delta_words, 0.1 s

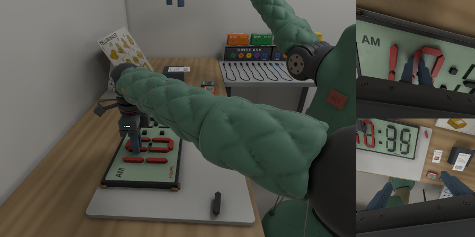R -13 41 867, 0 100 0, -33 0 94, 110. L -134 407 545, 0 100 0, 8 0 100, 13. Camera 450, -1 50 87, 100 3 0

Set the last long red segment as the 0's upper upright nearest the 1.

R right 0 L down 1 open 11
